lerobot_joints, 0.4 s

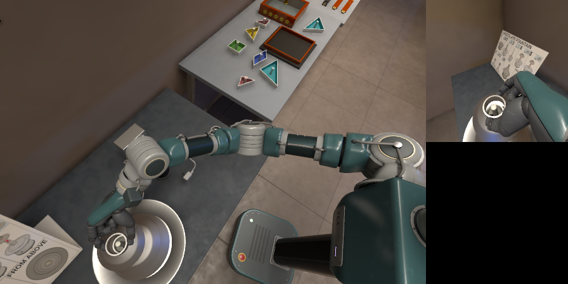R joints 65 4 -47 74 70 -67 35, 588 217 363, -36 58 -74, 85 52 0, 27, tips 14 17 124, 14 73 125, 6 45 63, -10 43 56, -22 42 51. Torso joints 717. Base. Camera 418 161 898, 9 -46 -88, -93 -35 8
{"j1.pos": 64.6, "j2.pos": 3.7, "j3.pos": -47.0, "j4.pos": 74.3, "j5.pos": 69.7, "j6.pos": -67.0, "j7.pos": 34.8, "grip.pos": 28, "thumb_x.pos": 13.7, "thumb_y.pos": 17.2, "thumb_z.pos": 124.1, "index_x.pos": 14.3, "index_y.pos": 72.9, "index_z.pos": 125.1, "middle_x.pos": 6.4, "middle_y.pos": 44.6, "middle_z.pos": 63.1, "ring_x.pos": -10.0, "ring_y.pos": 42.7, "ring_z.pos": 55.9, "little_x.pos": -21.8, "little_y.pos": 41.9, "little_z.pos": 50.6, "t1.pos": 717.0, "forward.pos": 0.0, "left.pos": 0.0, "turn_left.pos": 0.0}

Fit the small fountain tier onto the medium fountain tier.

{"j1.pos": 62.9, "j2.pos": 4.0, "j3.pos": -47.4, "j4.pos": 74.4, "j5.pos": 69.6, "j6.pos": -66.5, "j7.pos": 34.4, "grip.pos": 12, "thumb_x.pos": 15.0, "thumb_y.pos": 35.3, "thumb_z.pos": 121.1, "index_x.pos": 16.7, "index_y.pos": 56.0, "index_z.pos": 121.3, "middle_x.pos": 6.4, "middle_y.pos": 44.7, "middle_z.pos": 63.1, "ring_x.pos": -10.1, "ring_y.pos": 42.9, "ring_z.pos": 55.8, "little_x.pos": -21.4, "little_y.pos": 41.9, "little_z.pos": 50.5, "t1.pos": 717.0, "forward.pos": 0.1, "left.pos": 0.0, "turn_left.pos": 0.0}
